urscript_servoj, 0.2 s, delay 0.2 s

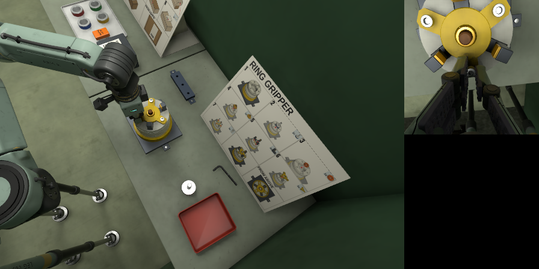R joints -93 111 66 126 -121 -95 -38, 537 129 132, 0 0 -100, -3 -100 0, 9. Torso joints 613. Base. Camera 537 -190 760, 24 27 -93, 90 -42 11
servoj([-1.6233, 1.9384, 1.1484, 2.2019, -2.1155, -1.6652, -0.6572])
rq_move(237)
set_torso([0.613])
set_base([0.000, 0.000, 0.0000])

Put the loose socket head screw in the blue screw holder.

servoj([-1.6329, 1.9565, 1.1509, 2.2003, -2.1250, -1.6527, -1.5749])
rq_move(255)
set_base([0.000, 0.000, 0.0002])
